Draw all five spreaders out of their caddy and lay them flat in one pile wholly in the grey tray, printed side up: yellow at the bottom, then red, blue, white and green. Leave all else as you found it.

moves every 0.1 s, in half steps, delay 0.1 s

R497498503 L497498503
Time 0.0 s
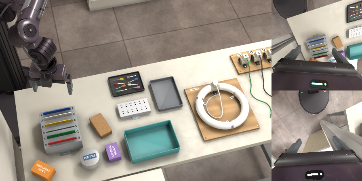C557 R329786453500600500600500490110e271708513 L438801444500600500600500490110e440725519

B495499500
B482496500
B466493500
L498492514 B456492500
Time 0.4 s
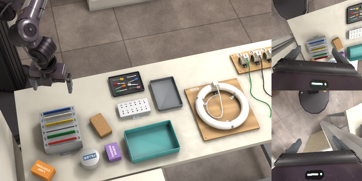C557 R329787459500600501600501490110e270708522 L437802450500600501600500490110e439725528

B454491500
R500500503 B460492500
B474495500
hold
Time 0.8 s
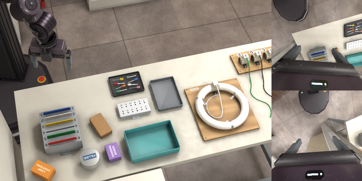C557 R327785480500600499600500490110e269708538 L435800470500600499600500490110e437725544

hold
hold
hold
hold
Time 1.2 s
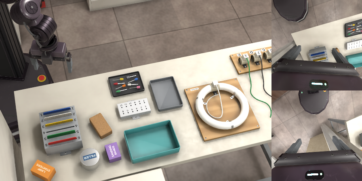C557 R327787476500600501600500490110e269708538 L436802467500600501600500490110e437725543

hold
hold
hold
hold
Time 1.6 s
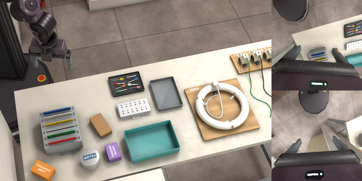C557 R327786478500600500600500490110e269708538 L436801468500600500600500490110e437725544

hold
L500502494491496497500
L502510480480490495500
L505520460467484494500
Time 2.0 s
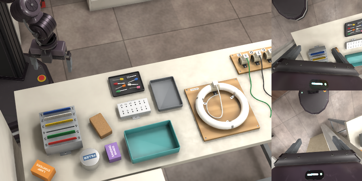C557 R327786478500600500600500490110e269708538 L436802466502600493600498494110e440727546

L506530442459480494500
L505538433455478493500
L504542432453478494500
L503538433452478498500
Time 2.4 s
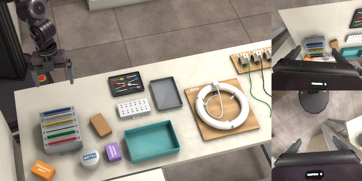C557 R327786478500600500600500490110e269708538 L438811452510592463599494511110e450740549

L504530438453480500500e527550506
L503518453462484500500
L501508473472490501500
L500500489484496499500
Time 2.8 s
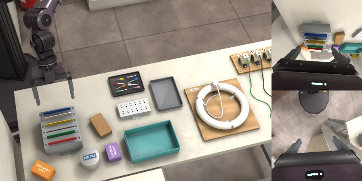C557 R327786478500600500600500490110e269708538 L438816441515579440597500524110e454748551

L499498499494498500500
hold
hold
L499498501
hold
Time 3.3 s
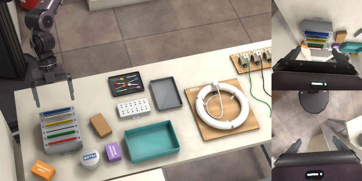C557 R327786478500600500600500490110e269708538 L438816440516577438597500525110e454748552

L499504499
L498516490
L498528482
L501540473
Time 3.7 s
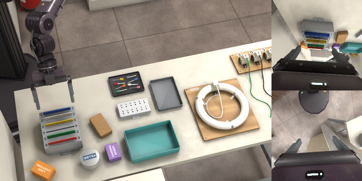C557 R327786478500600500600500490110e269708538 L438820438516577438597501525110e455751548

L502542469
L505542469
L506536473
L505530477499502499500e506534473
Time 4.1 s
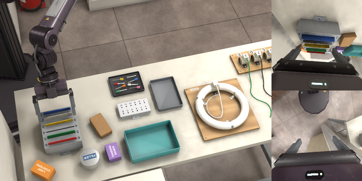C557 R327786478500600500600500490110e269708538 L440829430516577439597500525110e458760540

L502518486
L500506497500500500500
hold
hold
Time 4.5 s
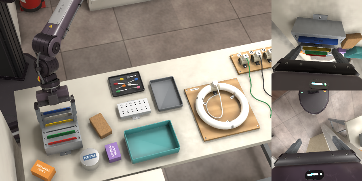C557 R327786478500600500600500490110e269708538 L440832428515577438597500525110e458762538

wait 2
L499496504
L497496506
L497496506
hold
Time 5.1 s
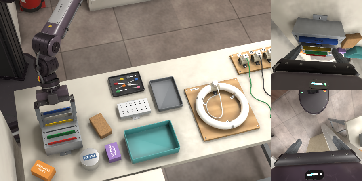C557 R327786478500600500600500490110e269708538 L440832429515577438597500525110e458762539

hold
L500498503
L500498503500500500482
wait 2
L500498503
hold
